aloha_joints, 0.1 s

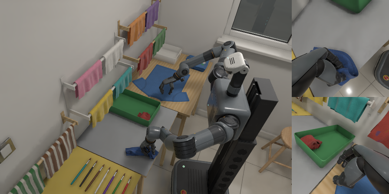R joints 98 131 -133 126 -85 21 -172, 389 -342 121, 0 26 -97, 100 -4 -1, 35, tips 17 21 123, 26 73 125, 6 73 125, -15 73 121. L joints 93 63 -120 123 70 -44 57, 443 149 31, -43 22 -87, -78 40 48, 8, tips 17 -34 124, 24 -58 125, 6 -59 125, -14 -58 121. Torso joints 618. Base. Camera 465 1039 1346, 4 -73 -68, -99 -12 7
[1.617, 1.097, -2.092, 2.151, 1.229, -0.770, 0.991, 0.08, 0.017, -0.034, 0.124, 0.024, -0.058, 0.125, 0.006, -0.059, 0.125, -0.014, -0.058, 0.121, 1.706, 2.289, -2.324, 2.199, -1.489, 0.362, -2.994, 0.37, 0.017, 0.021, 0.123, 0.026, 0.073, 0.125, 0.006, 0.073, 0.125, -0.015, 0.073, 0.121, 0.618, 0.000, 0.000, 0.000]

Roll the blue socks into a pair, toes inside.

[1.567, 1.169, -2.101, 2.212, 0.975, -0.718, 1.129, 0.13, 0.017, -0.032, 0.123, 0.024, -0.063, 0.124, 0.006, -0.063, 0.124, -0.013, -0.060, 0.121, 1.706, 2.288, -2.324, 2.198, -1.490, 0.362, -2.993, 0.37, 0.017, 0.021, 0.123, 0.026, 0.073, 0.125, 0.006, 0.072, 0.125, -0.015, 0.072, 0.121, 0.618, 0.000, 0.000, 0.000]
